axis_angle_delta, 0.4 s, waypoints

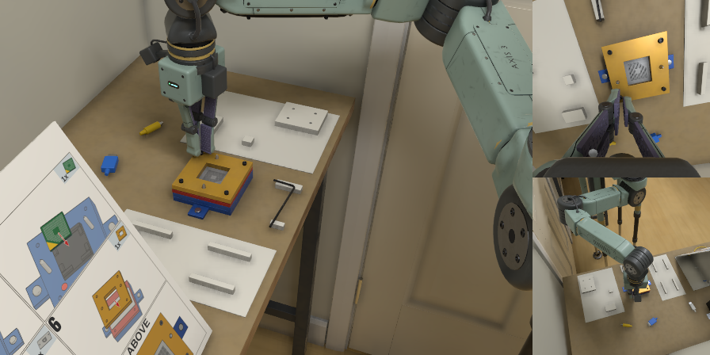R 658 -252 49, 0 0 -100, 44 90 0, 5. Base. Camera 494 461 594, 6 -76 -64, -99 -10 3

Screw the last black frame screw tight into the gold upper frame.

position: 0.0 0.0 -0.1; rotation: -0.02 0.02 1.00 1.8; gripper: 1.3
base: 0.0 0.0 0.0
